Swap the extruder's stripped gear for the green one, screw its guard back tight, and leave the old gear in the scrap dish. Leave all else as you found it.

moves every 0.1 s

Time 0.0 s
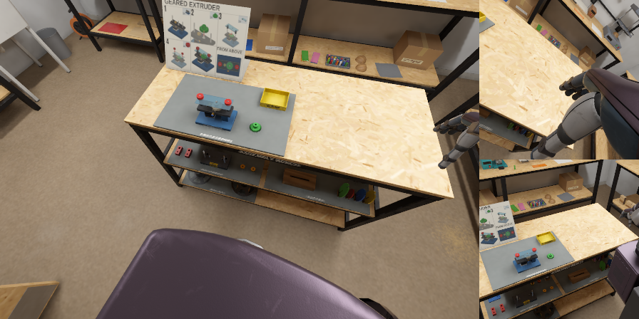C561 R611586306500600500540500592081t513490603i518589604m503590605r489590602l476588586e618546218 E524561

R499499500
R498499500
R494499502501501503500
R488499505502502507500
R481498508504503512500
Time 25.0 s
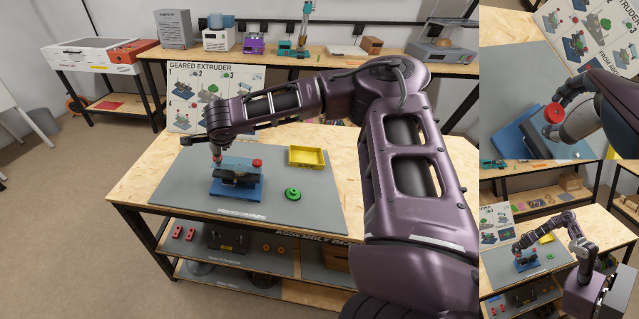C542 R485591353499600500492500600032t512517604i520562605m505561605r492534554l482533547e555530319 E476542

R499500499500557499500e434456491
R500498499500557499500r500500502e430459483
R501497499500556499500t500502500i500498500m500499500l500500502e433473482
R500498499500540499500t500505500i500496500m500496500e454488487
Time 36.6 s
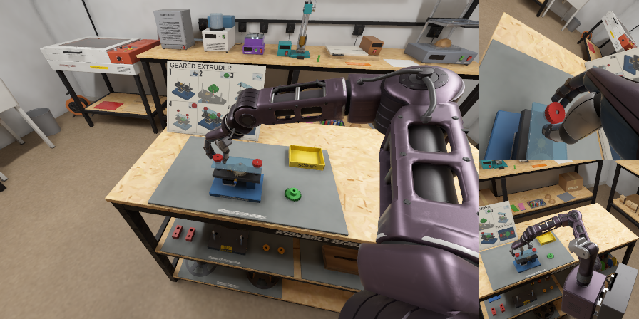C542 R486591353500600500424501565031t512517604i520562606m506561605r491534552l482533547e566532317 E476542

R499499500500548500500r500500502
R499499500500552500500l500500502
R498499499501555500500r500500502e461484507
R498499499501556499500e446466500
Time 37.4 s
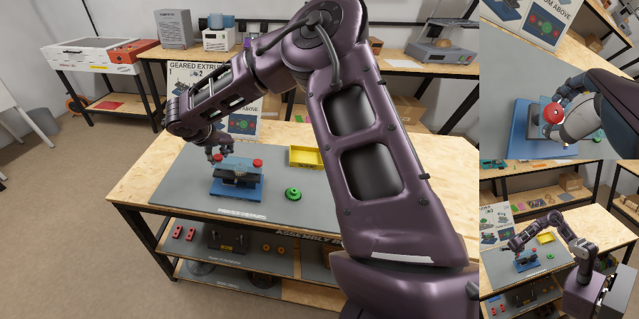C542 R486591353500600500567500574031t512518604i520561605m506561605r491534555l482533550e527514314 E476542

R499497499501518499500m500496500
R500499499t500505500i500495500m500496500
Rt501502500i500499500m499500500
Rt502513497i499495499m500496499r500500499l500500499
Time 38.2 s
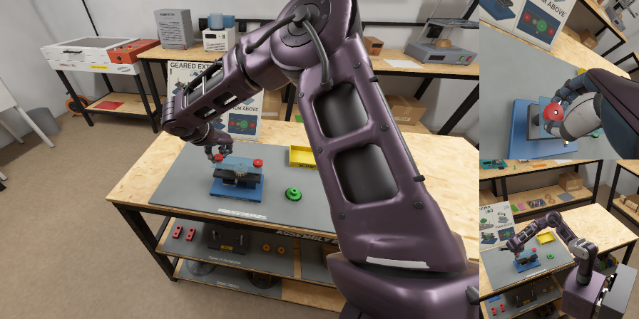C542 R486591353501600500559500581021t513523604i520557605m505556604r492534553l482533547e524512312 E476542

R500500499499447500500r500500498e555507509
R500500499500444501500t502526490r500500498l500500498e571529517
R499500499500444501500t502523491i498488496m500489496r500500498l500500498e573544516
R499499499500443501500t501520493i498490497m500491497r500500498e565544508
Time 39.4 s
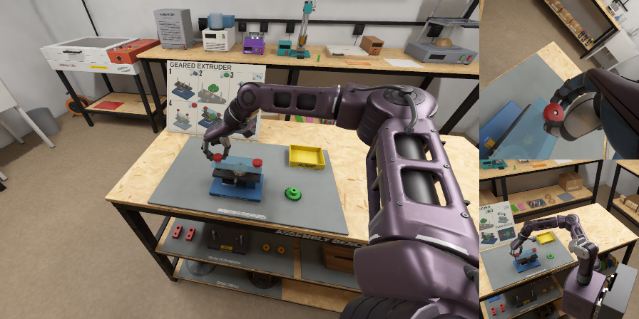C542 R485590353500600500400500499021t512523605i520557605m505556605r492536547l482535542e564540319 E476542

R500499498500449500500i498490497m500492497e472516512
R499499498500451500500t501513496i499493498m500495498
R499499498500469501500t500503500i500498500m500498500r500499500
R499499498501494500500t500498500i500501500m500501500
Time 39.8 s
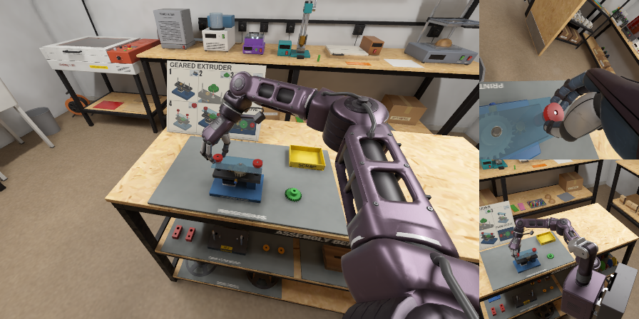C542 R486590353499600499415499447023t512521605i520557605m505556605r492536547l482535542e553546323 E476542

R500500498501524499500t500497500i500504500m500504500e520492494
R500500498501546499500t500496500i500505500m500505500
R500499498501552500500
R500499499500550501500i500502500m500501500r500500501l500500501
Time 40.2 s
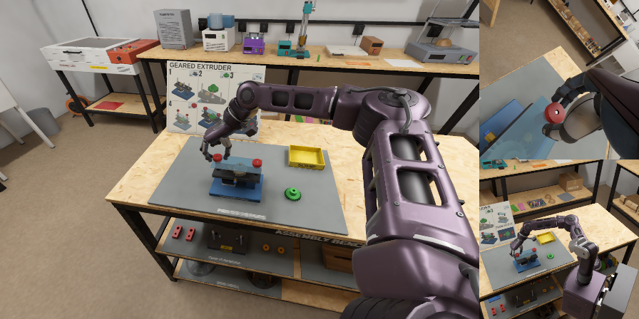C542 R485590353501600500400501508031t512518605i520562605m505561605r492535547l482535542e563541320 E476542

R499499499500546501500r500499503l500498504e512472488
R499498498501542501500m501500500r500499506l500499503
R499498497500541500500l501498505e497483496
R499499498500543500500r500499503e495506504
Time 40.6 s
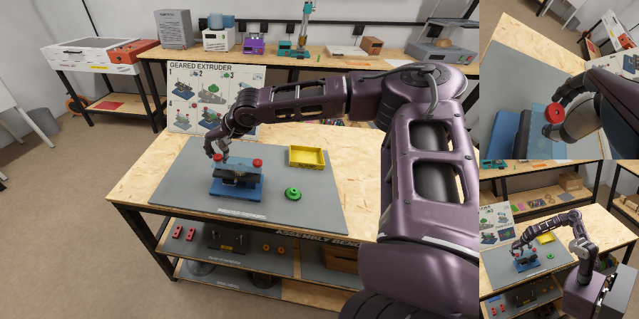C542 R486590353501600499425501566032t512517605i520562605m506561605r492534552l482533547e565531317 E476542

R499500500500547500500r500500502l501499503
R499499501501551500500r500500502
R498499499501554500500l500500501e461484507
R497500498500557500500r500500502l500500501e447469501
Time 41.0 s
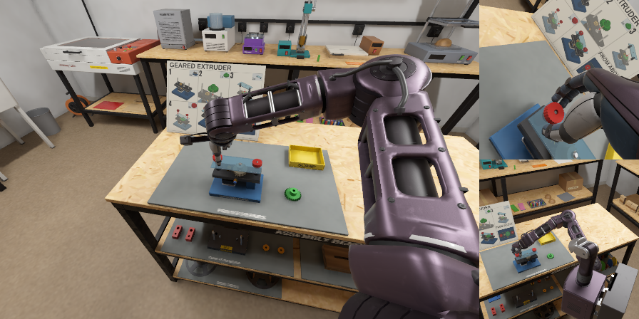C542 R485591353499600499492501600032t512517605i520562605m506561605r492534554l482532549e555529319 E476542

R499500499500557499500e435457491
R500498499500557498500e429459483
R500497499501557499500t501503500i500497500m500498501e432472482
R500497499501540499500t501506500i500495500m500496501e456489489
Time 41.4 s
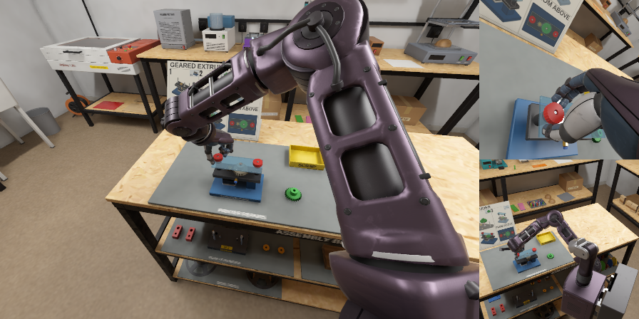C542 R486590353500600500567500574030t512518605i520561605m506560605r492534556l482532550e528514314 E476542

R500499499500517499500i500495500m500495500
R500500499500504500500t500502500i500499500m500499500
Rt501509497i499496499m499496498r500500499
Rt502520494i499492498m499492497r500500497l500500498
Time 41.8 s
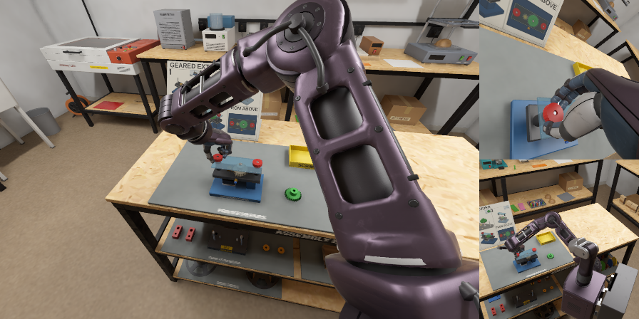C542 R486590353500600500573500568023t513521604i520557605m505557605r492534555l482532550e523514313 E476542

Rt503528489i498487496m499487495l501500498
hold
R500499500500483500500t503527490i498486496m500488495r500500498l501500498
R500499500500460500500r500500498
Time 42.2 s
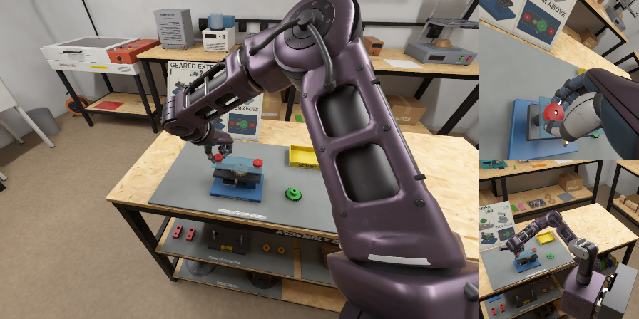C542 R486590353500600500560500580020t513523604i520556605m505555605r492534552l483532547e525513313 E476542

R500499499499447500500t503526490i499487496r500500498l500500498e550503505
R500500499499444500500t502524491i499489497m500490496r499500498l500500498e564521512
R499500498500444501500t501520493i499491497m500492497r499500498e570540514
R499499499500444501500t501517495i498493498m500494498r500500498l500501498e564541507
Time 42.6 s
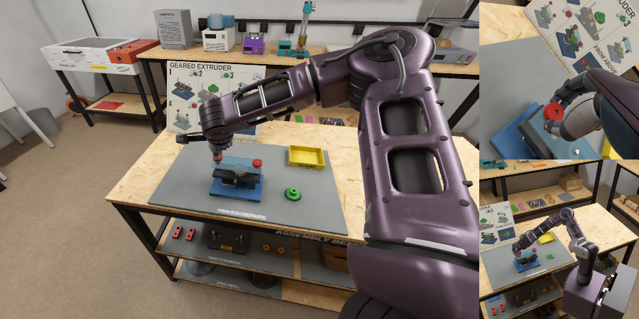C542 R485590353500600499480501598021t513523604i521557605m505556605r492534550l483533545e550521317 E476542

R499499499500447501500t501514496i498494498m500494498r500501498
R499499498501451501500t501513496i499493498
R499500499500454501500t501514496i499492498l500501499
R499499499500456501500t501518494i499490497m500491497r500501499e512512499
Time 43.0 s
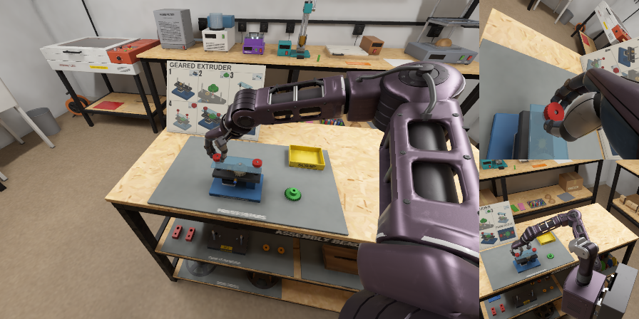C542 R485590353500600499420501559021t513523604i520557605m505556605r492534548l482534543e565531316 E476542

R499499499501459500500t502523492i498488497m500489496
R499499499501459500500t502524491i498487496l500501499
R499499498500455500500m499489496r500501499
R499499498500453500500
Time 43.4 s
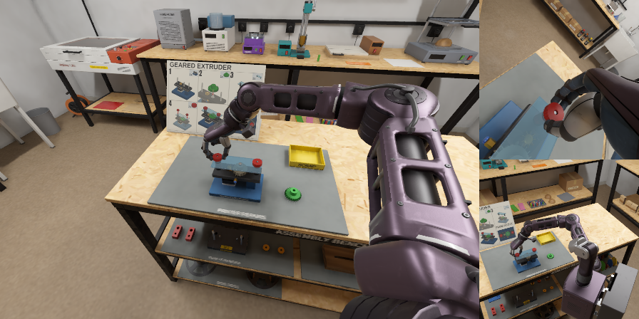C542 R485590353500600500400500499021t513523604i519557605m505556605r492536547l482535542e564539319 E476542

R499499498500448500500t502523492e469517514
R499499498500450500500t501516496i499492498m500493498
R499499498500469501500t500505499i500497499m501498499
R500499498500495500500t500499500i500501500m501502500
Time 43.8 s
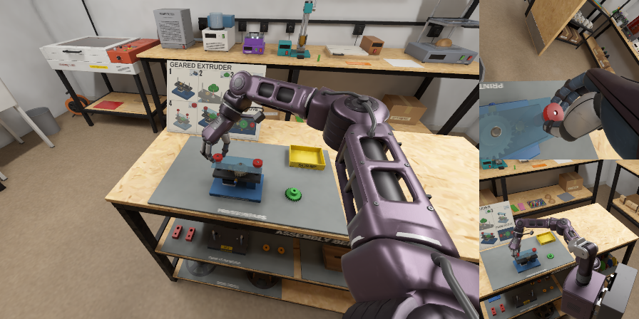C542 R486590353499600499415499447022t513521605i519557605m505556605r492536547l482535542e553545323 E476542

R500500498501524499500t500498499i500504500m500504500e520492494
R500500498501545499500t500497500i500505500m500505500
R501499498501552500500
R500499499500551500500t500497500i500501500m500502500r500500501l500500501e524476486
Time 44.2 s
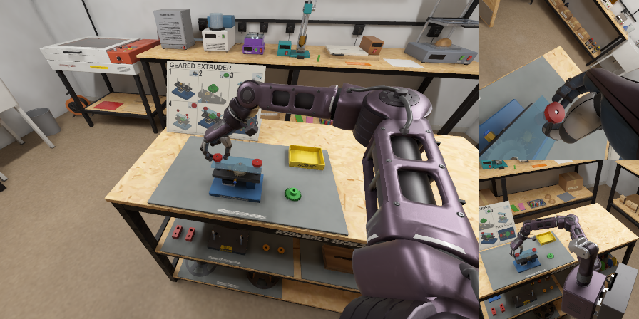C542 R486590353501600500400501507030t513519604i520562605m505561605r492536547l482535542e563541320 E476542

R498499499500546501500r500499503l500498504
R498499498501542501500r500497504l500499503
R499499497500540500500m501500500r500499505l501498505e498483495
R500499498500543500500e496502502
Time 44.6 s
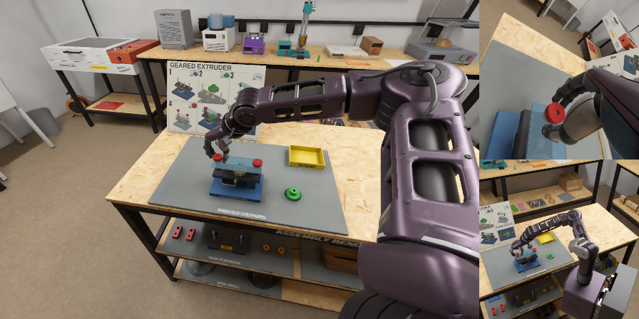C542 R486590353501600499424501565031t513517604i519561605m505561605r492534552l482533547e565530316 E476542

R499499500501546500500r500500503l500499503e489508507
R499499500501550500500i500501500
R498500499500553500500m500501500r500500502l500500501e463483506
R498500498500556500500l500500501e447466500
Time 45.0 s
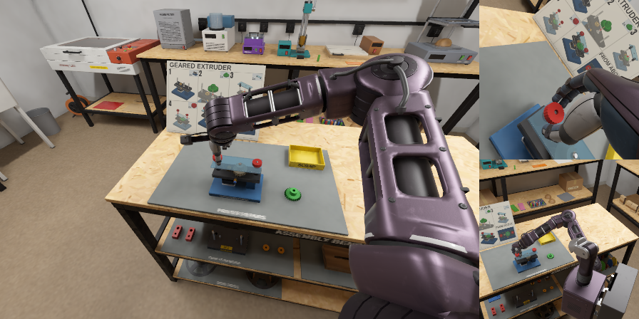C542 R485590353499600499491501600032t513517604i519562605m506561605r492534554l482533549e555529319 E476542

R499500498500556499500r500500502e436457491
R500498499500556499500e431462485
R501498500501557499500t500501500m500499500e431473482
R500498499501543499500t500504500i500496500m500495500e450486486
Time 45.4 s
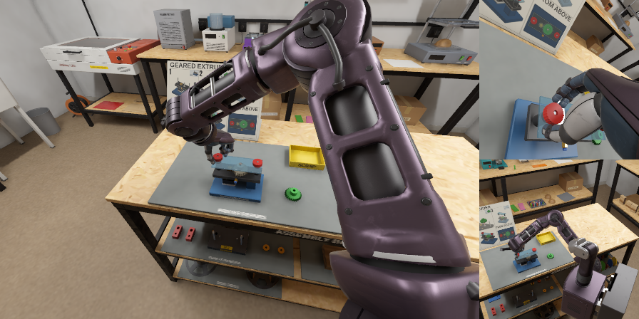C542 R486590353500600501566500575032t513517604i519562605m506562605r492534556l482532550e528514314 E476542

R498498499500520499500
R500499499t500504500i500496500m500495500
Rt500501500i500496500m500497500
Rt501510498i500496499m500496499r500500499
Rt501518495i499493498m499493497r500500497l501500498
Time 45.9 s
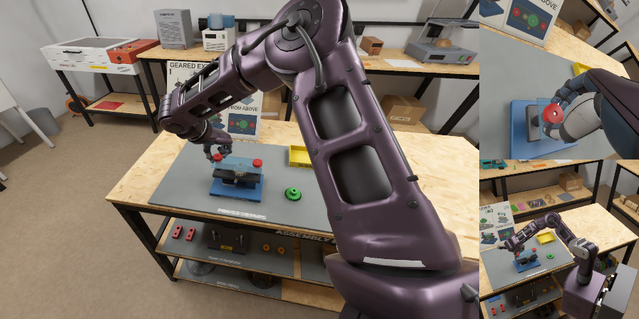C542 R486590353500600500573500568024t513520604i520557605m506556605r492534556l482532550e522513312 E476542

hold
R500499499500485500500t501518495i499493498m499493497
R500499499500463500500t502519495i499491498m500491497r500500498l501500498
R500499498500449501500t502520494r500500498e549502506
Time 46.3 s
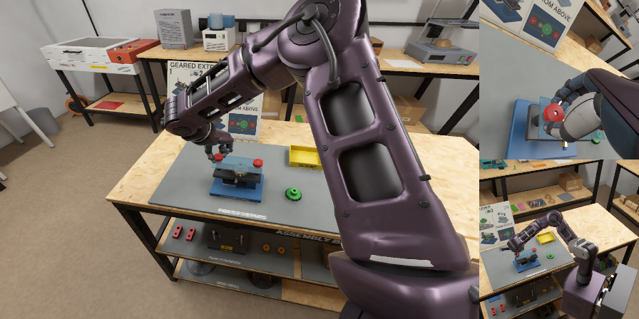C542 R486590353501600500553500585021t513522604i519556605m504555605r492534553l483533547e528512312 E476542

R500500498500444501500t502522492i499489497m500489496r500500498l500500498e567522514
R499500499500443501500t502524491i499487496m500487495r500500498l500500498e573542516
R499499499500443500500t501524490i499486495r499500498e564541508
R500499499500447500500t501524491r499500498l500501498
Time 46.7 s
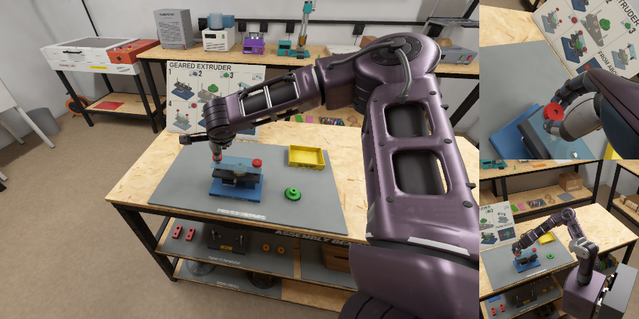C542 R485590353500600500472501596020t514523604i520557605m505555605r492533550l483533545e555524317 E476542

R499500499500451501500t501523492i498487496m500488495r500501498
R499499498500455501500t501521493i498489497m500489496r500501498
R499499498500458501500t501520493m500490496l500501499e512511499
R499499498500460501500t501518494i499490497r500501499
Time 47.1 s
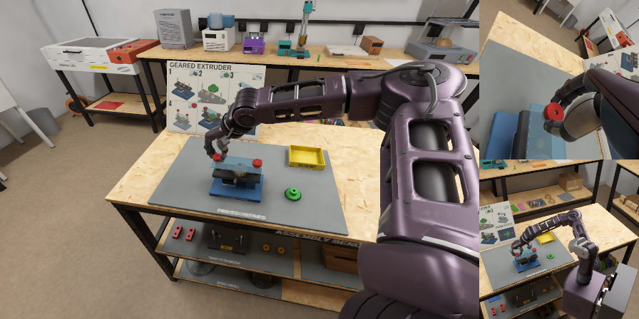C542 R485590353500600500417500555021t513523604i520557605m505556605r492534548l482534544e565531316 E476542

R499499498500459500500t501516495i499491498m499491497
R500500499500456500500l500501499
R500500499500453500500r499501499
R500499498500449500500e474518512
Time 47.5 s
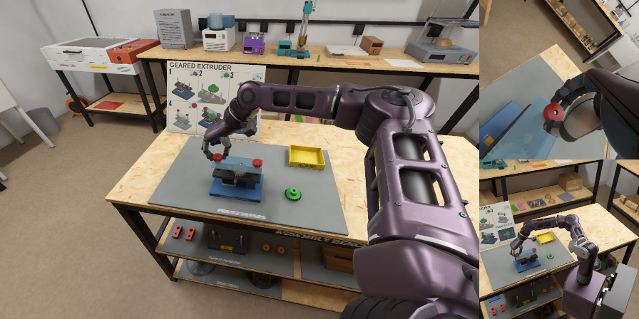C542 R486590353500600500400500494021t513523604i520557605m504556605r492535547l482535543e563541320 E476542

R499499498500448500500t500512497i499493498m500493497
R499499498500465501500t500505499i500497499m500497499r501500500
R500499498501489500500t500499500i500501500m500501500
R500500498501519499500t500498499i500504500m500504500e516493495
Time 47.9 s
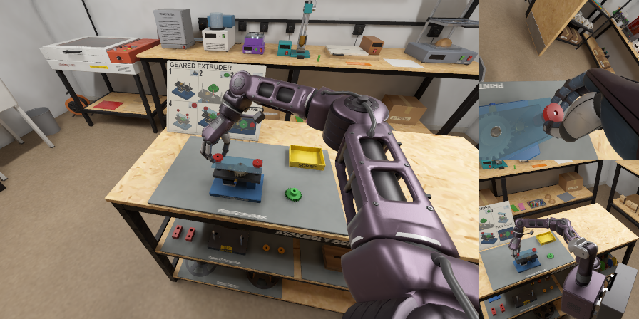C542 R486590353499600500415499447023t513521604i520557605m504556605r492536547l482535542e553545323 E476542

R500500498500543499500t500496500i500505500m500505500
R501499498500551500500
R500499499501552500500i500502500r500499501l500499501e525476486
R498499499501548501500r499499503l500499503
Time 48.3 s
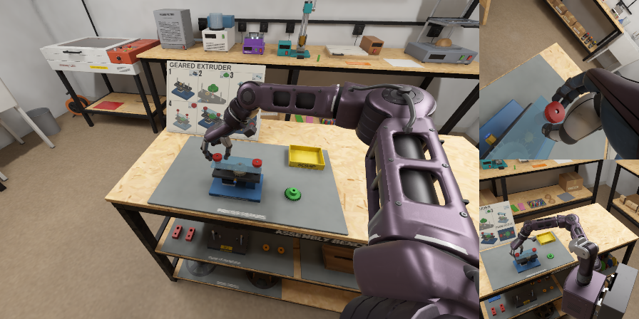C542 R486590353501600500401501514031t513518604i520562605m504561605r492535547l482535542e564538319 E476542

R498498498501542501500m501501500l500498505
R499499498500540501500r499499506l500500504e498479494
R499500498500542500500l500500502e496495500
R499499499500545500500l500500501e491506506
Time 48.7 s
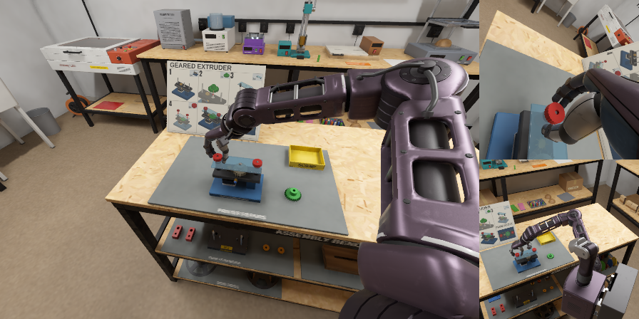C542 R485590353501600500428501569032t513517604i520562605m505562605r491534553l481534547e564530317 E476542

R499499500501549500500r500500502l500500501
R499499499501553500500r500500502e466488507
R498499499500555500500l501500501e452476503
R498500499500555500500l501500501e440464495
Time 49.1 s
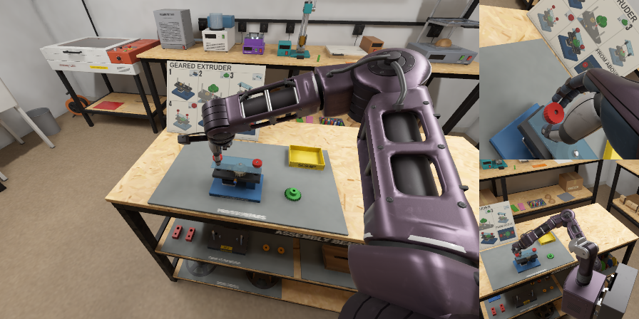C542 R485590353499600500496500600032t513517604i520562605m505562605r491534555l481534548e551526319 E476542

R500500499500557499500e431460486
R501498499500557498500l500500501e429468481
R500497498500547499500t500505500i500496500m500495500l500499501e442481482
R499498498500524500500
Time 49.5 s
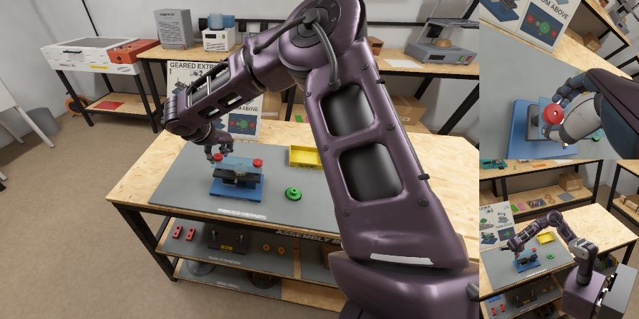C542 R486590353500600500568500573031t513518604i520561605m505561605r491534556l482533549e524512312 E476542

R500499499500508500500i500496500m500495500
Rt499500500i500501500m500499500
Rt500510498i500497499m500496498r500500499
Rt501519495i499492498m500493497r500500497l501500498
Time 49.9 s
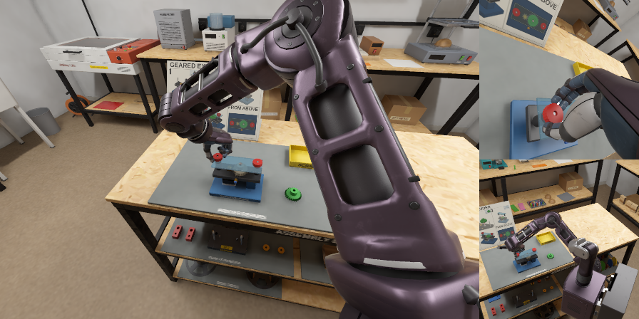C542 R486590353500600500573500568025t513520605i520558605m505557605r491534556l482533550e522512312 E476542

Rt501513497i500495499m500495498
R500499499500489500500
R500499499500467500500t501513496i499495499m500494498r500500498l501500498
R500500499500451500500t501515496i499494499r500500498e546500506
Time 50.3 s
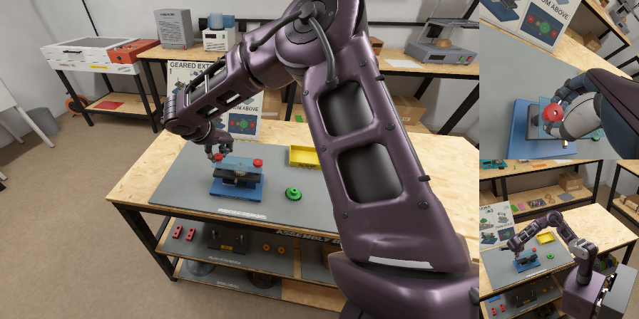C542 R486590353500600500556500583022t513522604i520557605m505556605r491533553l482533547e527511312 E476542

R499500498500445500500r500500498l500500498e564521515
R499500499500443500500t501516495i499492498m499493497r500500498l500500498e574541518
R499500499500444501500t501517494i499491497m499491496r500500498e568546511
R499499499500446501500t501518494r500500498l500501498
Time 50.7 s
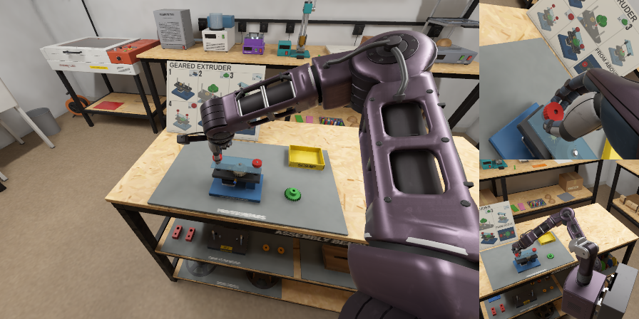C542 R485590353501600500476501597021t514523604i520557605m505556604r492533550l482533545e554524318 E476542

R499499499500449501500t500519494i499489497m500490497r500501498
R499499499500452501500
R499498499500455501500
R500498499501458501500
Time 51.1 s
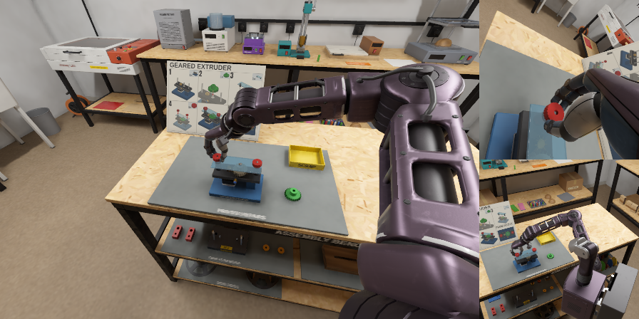C542 R485590353500600499418501557021t513523604i520557605m505556605r492534548l482534544e566532317 E476542

R500498499501459500500r500501499l500501499e501518505
R500499499500455500500
R499499499500452500500
R499499499500448500500
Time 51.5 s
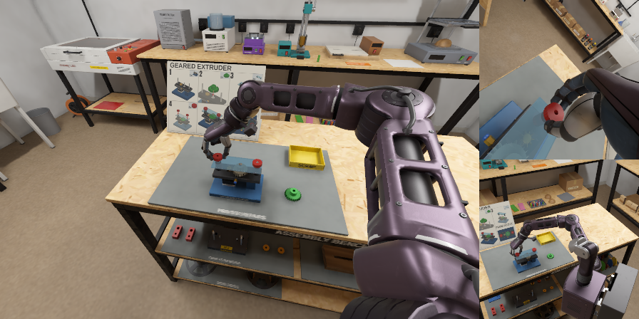C542 R486589353500600500400500494021t512523604i520557605m505556605r492535548l482535543e563542320 E476542

R499499498500448500500e461513514
R499499498500465501500r500501499
R499499498501487500500
Rt502517495i499492498m500491497
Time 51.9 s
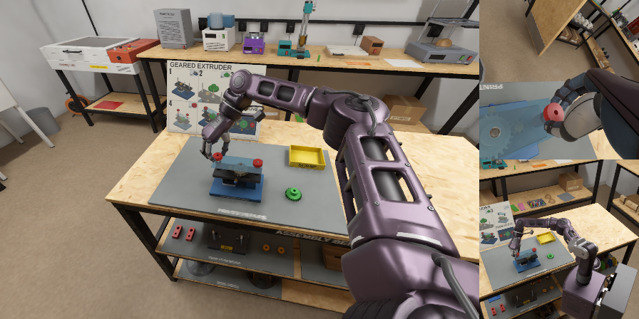C542 R486589353499600500416499446021t512523604i520556605m505556605r492536547l482535543e552545324 E476542

Rt502513497i499493499m500493498
R499498499500501500500
R500490499500503500500
R499481498500508500500i499494498m500494498
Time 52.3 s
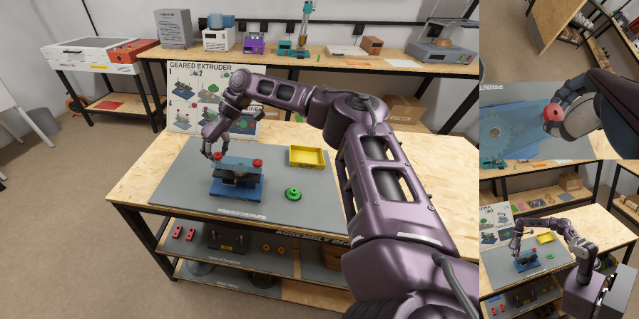C542 R486587353500600500415499447021t513522605i520556605m505556605r492536547l482535543e552544323 E476542

R494479497500521500500
R487483496500534499500t500513497e517481492
R477491493500541500500t500513496e512477492
R467498491501543500500t501515495i499493498m500493497
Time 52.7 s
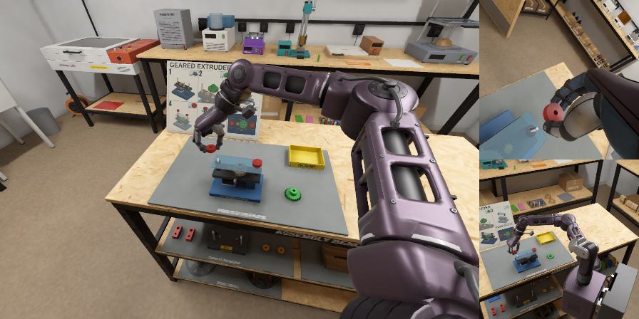C542 R480581352500600500400500490021t513522605i520556605m505556605r492536547l482535543e557537321 E476542

R464501490501541500500t501517495i499492498m500492497
R464501490500540501500t501518495i499491498
R464502490500539501500t501517495e462458490
R465502490501539500500e455466490
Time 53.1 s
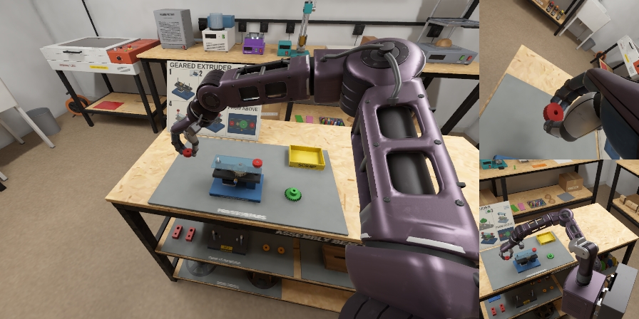C542 R465582348500600499413501549021t513522604i520556605m505556605r492536547l482535543e547522318 E476542

R466504491501541500500e453485496
R469511492501543500500e449497498
R474521494501544500500e443501495
R484534496501544500500e447516499
